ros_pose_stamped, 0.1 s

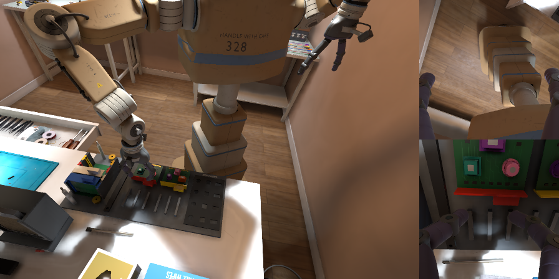R 263 -461 75, 6 -3 -100, 53 85 0, 48, tips 0 -33 146, 0 32 147. L 282 144 438, 0 0 -100, 0 -100 0, 126, tips 0 75 146, 0 -74 147. Base. Camera 682 -430 689, -61 33 -72, 37 92 11
right_pose: {position: {x: 0.2629, y: -0.4608, z: 0.0754}, orientation: {x: 0.273, y: 0.962, z: -0.009, w: 0.032}}
right_gripper: {position: 0.0478}
right_thumb: {thumb_x: 0.0000, thumb_y: -0.0326, thumb_z: 0.1456}
right_index: {index_x: 0.0000, index_y: 0.0318, index_z: 0.1465}
left_pose: {position: {x: 0.2819, y: 0.1442, z: 0.4380}, orientation: {x: -1.000, y: 0.000, z: 0.001, w: 0.001}}
left_gripper: {position: 0.1261}
left_thumb: {thumb_x: 0.0000, thumb_y: 0.0746, thumb_z: 0.1460}
left_index: {index_x: 0.0000, index_y: -0.0740, index_z: 0.1466}
base: {forward: 0.0000, left: 0.0000, turn_left: 0.000}

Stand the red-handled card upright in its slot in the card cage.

right_pose: {position: {x: 0.2731, y: -0.4407, z: 0.0597}, orientation: {x: 0.273, y: 0.962, z: 0.001, w: 0.001}}
right_gripper: {position: 0.0481}
right_thumb: {thumb_x: 0.0000, thumb_y: -0.0318, thumb_z: 0.1456}
right_index: {index_x: 0.0000, index_y: 0.0325, index_z: 0.1465}
left_pose: {position: {x: 0.2819, y: 0.1438, z: 0.4378}, orientation: {x: -1.000, y: 0.000, z: 0.001, w: 0.001}}
base: {forward: 0.0002, left: 0.0001, turn_left: 0.000}
